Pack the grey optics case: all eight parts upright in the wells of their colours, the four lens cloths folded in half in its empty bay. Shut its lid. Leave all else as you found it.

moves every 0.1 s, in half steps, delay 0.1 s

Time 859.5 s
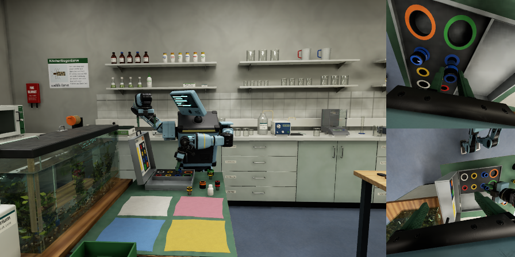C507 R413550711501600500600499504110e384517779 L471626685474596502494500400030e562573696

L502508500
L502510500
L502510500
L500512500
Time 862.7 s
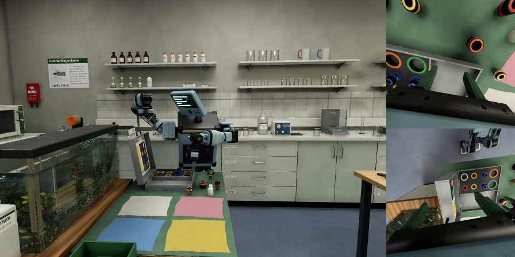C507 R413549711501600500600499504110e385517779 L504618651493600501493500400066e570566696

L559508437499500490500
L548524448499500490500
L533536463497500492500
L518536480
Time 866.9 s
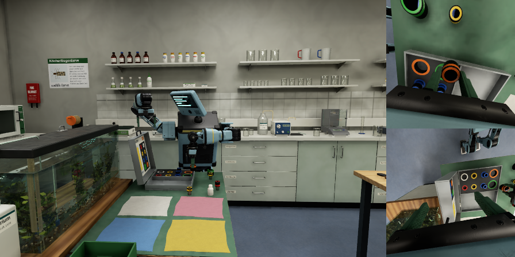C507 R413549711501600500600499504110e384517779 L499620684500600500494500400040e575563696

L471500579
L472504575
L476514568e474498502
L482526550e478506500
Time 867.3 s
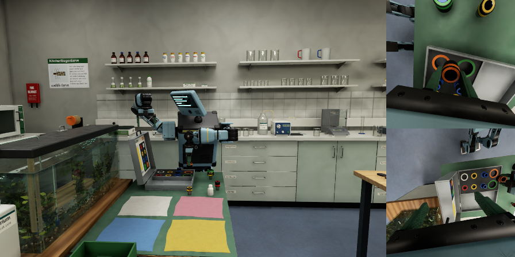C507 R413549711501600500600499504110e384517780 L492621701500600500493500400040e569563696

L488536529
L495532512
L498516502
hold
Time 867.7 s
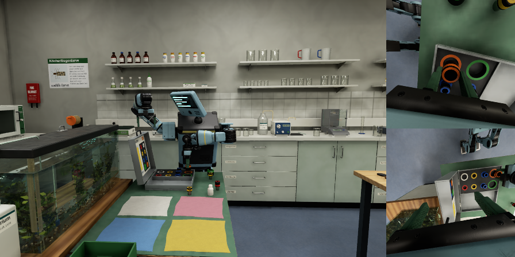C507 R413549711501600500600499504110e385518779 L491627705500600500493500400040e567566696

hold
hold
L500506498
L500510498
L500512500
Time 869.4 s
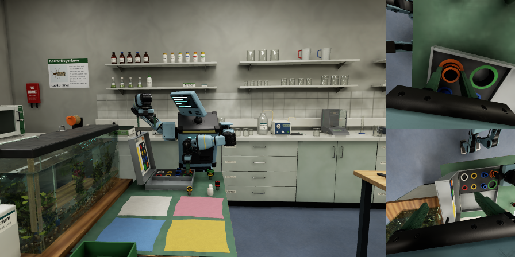C507 R413549711501600500600499504110e385518779 L491636705500600500493500400040e567571695

hold
hold
L500498500
L500488500
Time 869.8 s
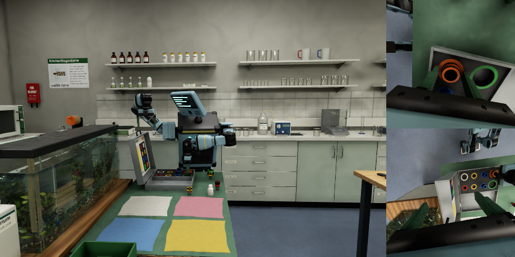C507 R413550711501600500600499504110e385518779 L491636705500600500493500400054e567571695

L502474500
L504454500
L512440501500500500504
L537448505e536462501
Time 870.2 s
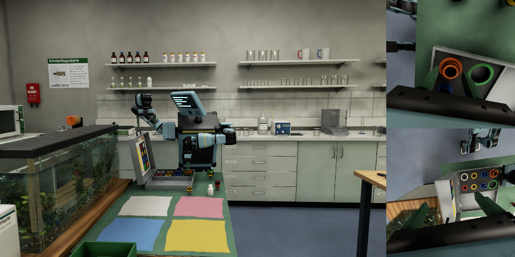C507 R413550711501600500600499504110e385518779 L492628705500600500493500400055e569567695

L563468505500500500505e560472501
L577486506
L579496505500500500504
L579498505
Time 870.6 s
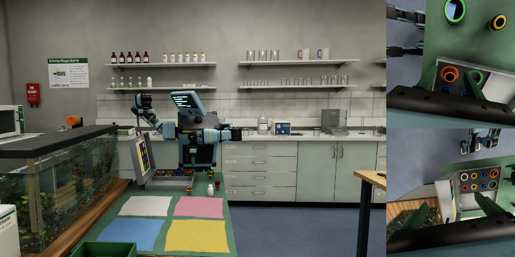C507 R413550711501600500600499504110e385518779 L505622706500600500493500400067e584563696

L581502507500500500505
L581502507
L579502505500500498503e574498522
L571508506e570496524
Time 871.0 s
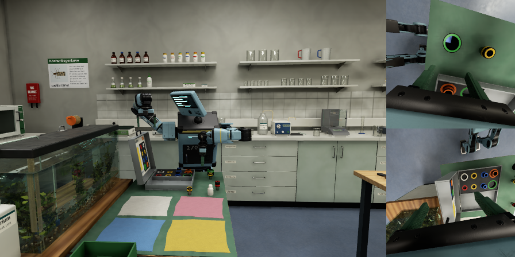C507 R413549711501600500600499504110e385518779 L523622707499600500493499400075e602564700

L557514505
L534516501
L514520501
L502510500
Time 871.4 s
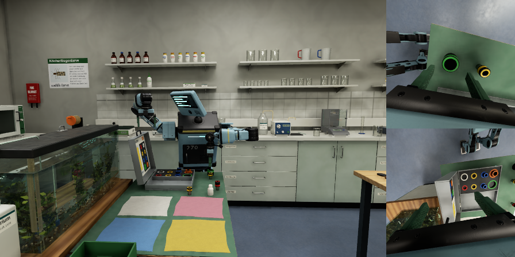C507 R413550711501600500600499504110e385518779 L533625708500600500493500400075e610566704

hold
hold
hold
L500508500
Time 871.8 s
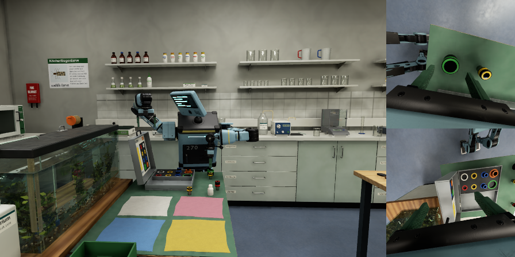C507 R413550711501600500600499504110e385518779 L533626709500600500493500400075e610566704

L500518500500500500495
L500530500
L500536500500500500492
L500536500
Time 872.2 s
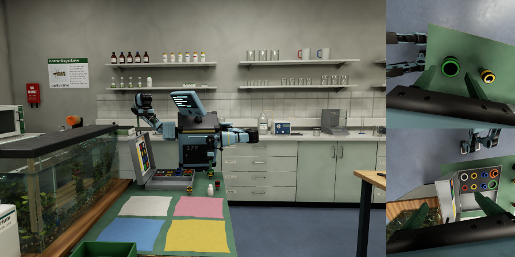C507 R413550711501600500600499504110e385518779 L533632709500600500493500400066e610569703

L500530500
L500520500
L502514500
hold
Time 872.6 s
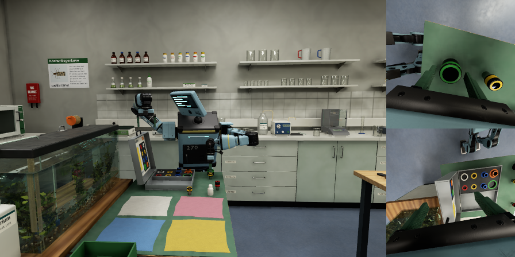C507 R413550711501600500600499504110e385518779 L534637709500600500493500400066e610573703

hold
L500500500500500500474
hold
hold
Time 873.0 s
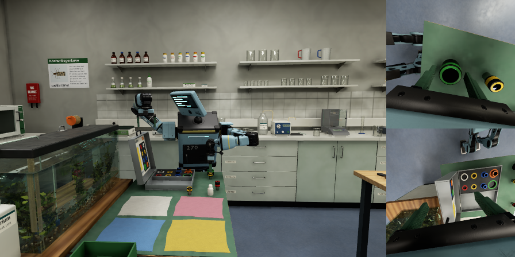C507 R413550711501600500600499504110e385518779 L534637709500600500493500400053e610573703

hold
hold
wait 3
L500490500
L500480500
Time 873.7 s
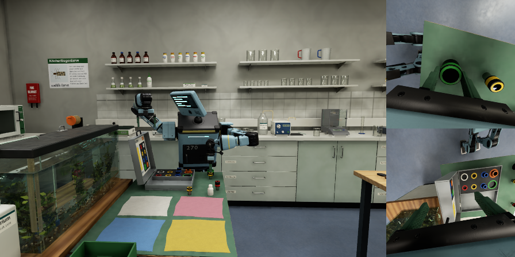C507 R413550711501600500600499504110e385518779 L534637709500600500493500400048e610573703

L500462500
L496444500
L485434493e490456497
L471438484e471458490
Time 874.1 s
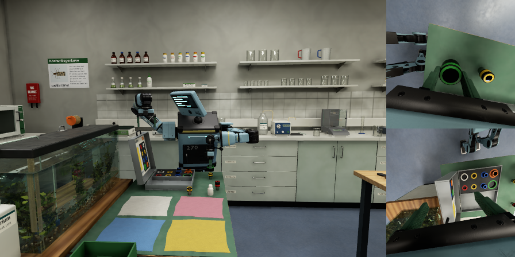C507 R413549711501600500600499504110e385517779 L532626708500600500493500400048e609566703

L449458472e452474482
L435480465e438492477
L429490462e430496478
L429498462e432500482
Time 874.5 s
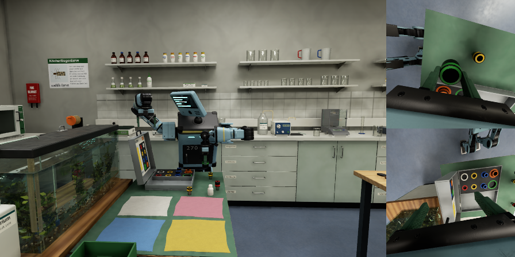C507 R413550711501600500600499504110e385518779 L520620701500600500493500400048e596562699

L431500462e433498486
L428500460500500502500
L428500460
L429500462
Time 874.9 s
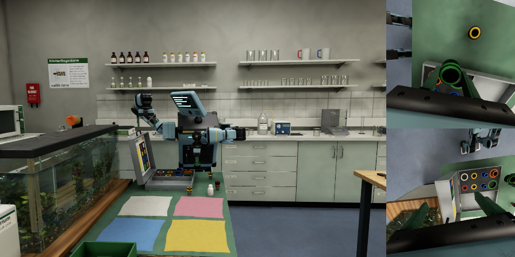C507 R413550711501600500600499504110e385518779 L504620692500600501493501400048e581563696

L433506464
L437514465
L456526476
L475536486
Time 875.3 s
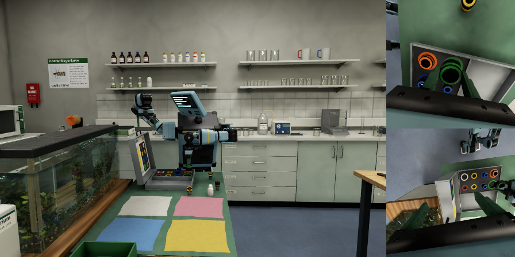C507 R413550711501600500600499504110e385518779 L491623685500600500493500400048e567566696

L489532493e490510501
L498520498
L500508500
hold
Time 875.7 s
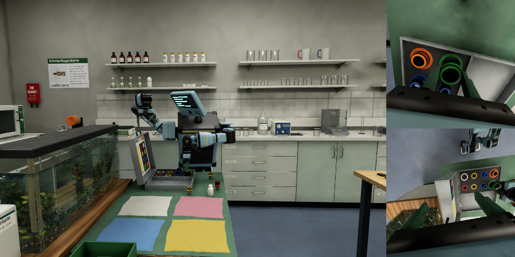C507 R413550711501600500600499504110e385518779 L490628684500600500493500400048e566568696

L502500500
hold
hold
L502504500
L502508498
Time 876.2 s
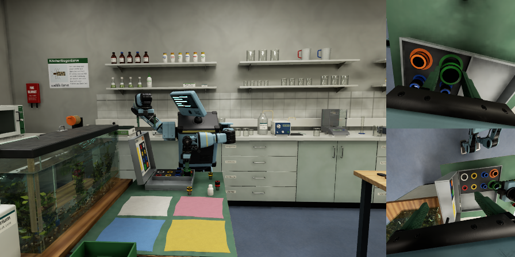C507 R413550711501600500600499504110e385518779 L490628684500600500493500400048e566568696

L502510498
L500510500
L500510500
L500512500
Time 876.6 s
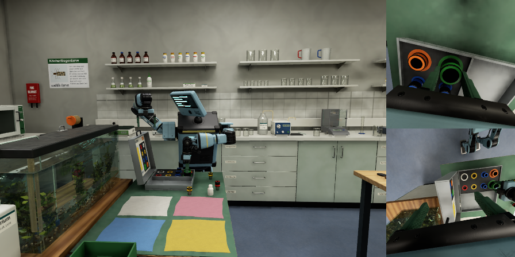C507 R413550711501600500600499504110e385518779 L490630684500600500493500400048e566569696

L500514500
L500516500
L500516500
L500516500
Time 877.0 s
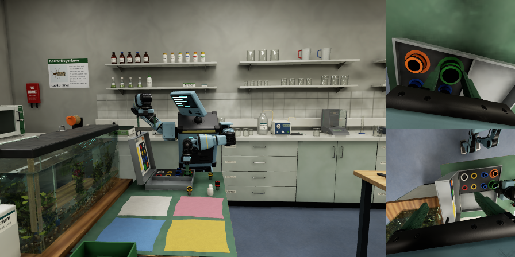C507 R413550711501600500600499504110e385518779 L490634684500600500493500400048e566571696

L500512500
L500506500
L500502500
hold
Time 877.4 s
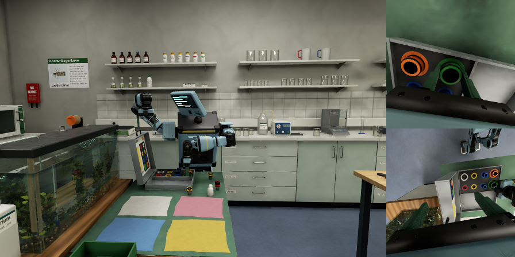C507 R413550711501600500600499504110e385518779 L490636684500600500493500400048e566572696

hold
hold
L500500500500500500513
hold
hold
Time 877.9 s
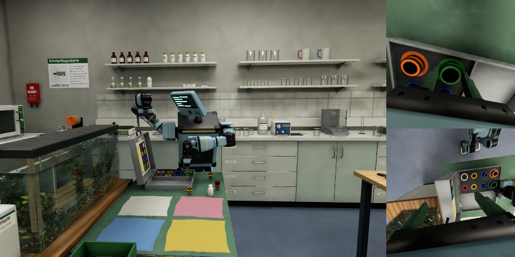C507 R413550711501600500600499504110e385518779 L490636684500600500493500400061e566572696

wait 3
L500492500
L500480500
L500460500
L500438500
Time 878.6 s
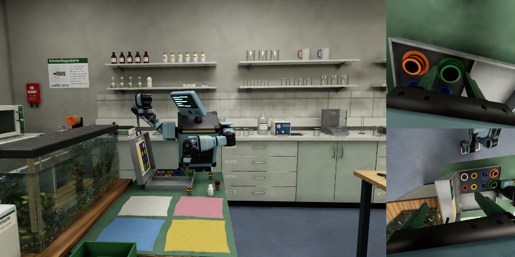C507 R413550711501600500600499504110e385518779 L490633684500600500493500400061e566570696

L508422501e508452501
L520418504
L539424507500498500500
L557436511
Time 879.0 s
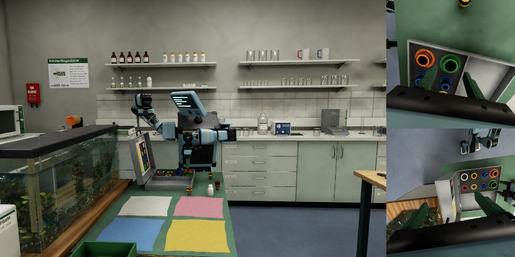C507 R413550711501600500600499504110e385518779 L493616684500600500494500400061e571561696

L571450512500498500497
L577460514500496498497e573478508
L582466515e579476513
L583468513502496500500
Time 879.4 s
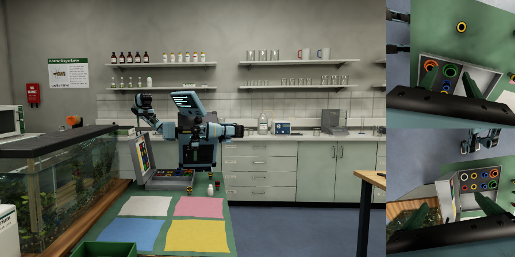C507 R413549711501600500600499504110e385518779 L509605687500600499496499400058e587555698

L583468513502496500500
L581466513
L582468515500498498500
L580466515500496498500e571486532
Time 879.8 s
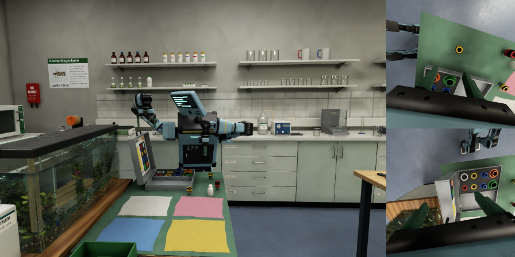C507 R413550711501600500600499504110e385518779 L527598690499600500498500400058e605553703

L582466515502496500497e571486538
L581466513502496500500e572488542
L581468513
L582468515500498498500
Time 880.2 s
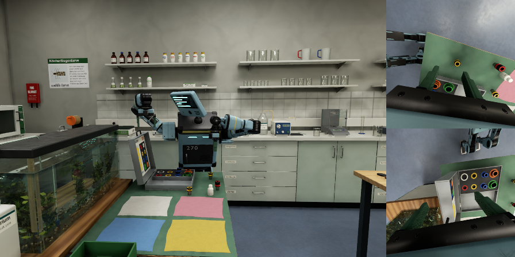C507 R413549711501600500600499504110e385518779 L545591694499600500501500400055e621551712

L577468514500496498500
L569470512
L553478510500498500500e539498537
L535486505e524490528
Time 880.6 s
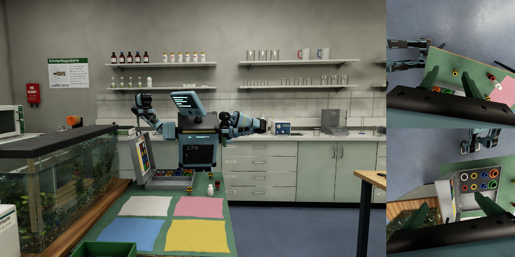C507 R413549711501600500600499504110e385518779 L561584697500600500503500400055e632551722

L518494502e514488519
L506498501
hold
hold
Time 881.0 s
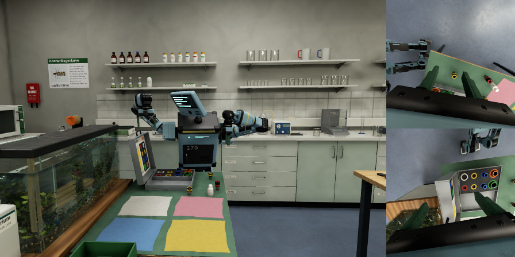C507 R413550711501600500600499504110e385518779 L564583698500600500503500400055e634549724

hold
B500501498
B499504496
B499507493
B498509490
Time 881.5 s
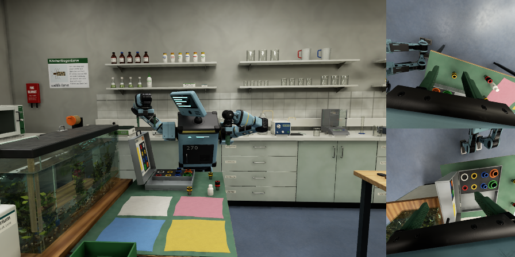C507 R413550712501600500600499503110e386518781 L564583697500600500503500400055e634549723

B498511486
B498514484
B497516481
B497519478
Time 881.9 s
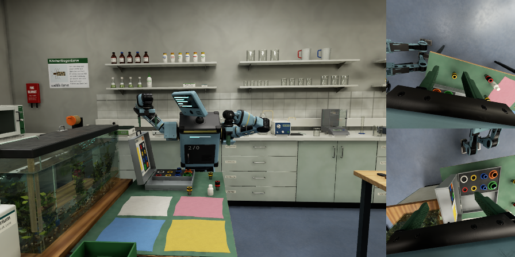C507 R415550718501600500600499498110e391518788 L565583696500600500498500400055e636549718

B497521476
B496523474
B495525471
B495528468
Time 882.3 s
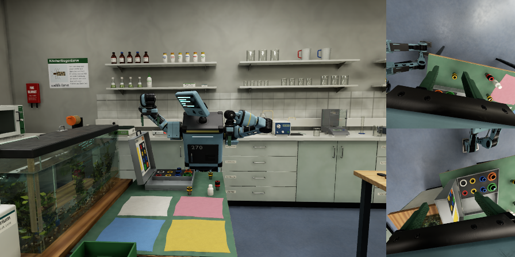C507 R419550727501600500600499491110e401518800 L567583694500600500491500400055e640549710

B496529466
B496531464
B495532463
B495534461
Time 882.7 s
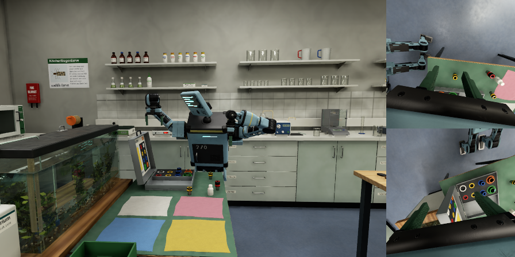C507 R425550740501600500598499480110e416518814 L569583691500600500480500402055e643549699

B495535459
B494536458
B494538457
B494539455
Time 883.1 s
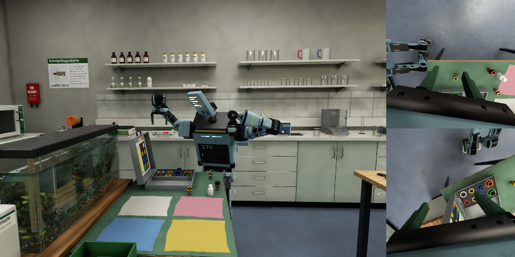C507 R435550753501600500595499468110e435518829 L571583687500600500468500405055e646549685

B494539455
B494539454
B495539455
B495540454
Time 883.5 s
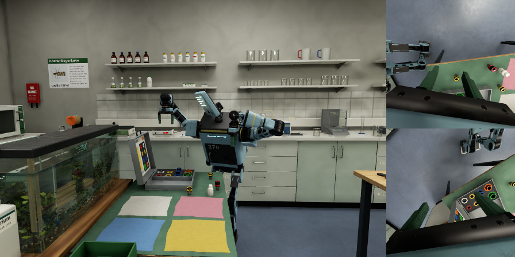C507 R447550767501600500589499455110e458518842 L573583682500600500455500411055e646549670

B494540454
B494540454
B494539455
B494539455
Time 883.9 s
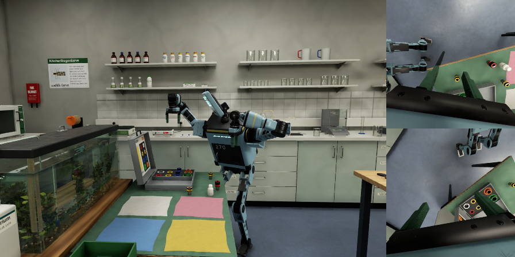C507 R461549779501600499582499443110e482518852 L574582677500600500443500418055e645549655

B494538456
B495537457
B495536458
B495535460
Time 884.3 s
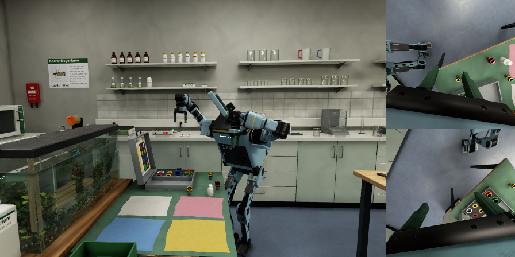C507 R476549789501600499574499432110e507518857 L574582673500600500432500426055e641549641

B495533462
B495532463
B495531464
B495529467
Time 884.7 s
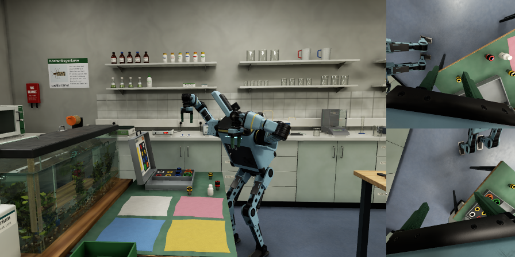C507 R490550795501600499565499424110e528518860 L574583668500600500424500435055e637549630

B496526469
B496524471
B496523474
B496521477
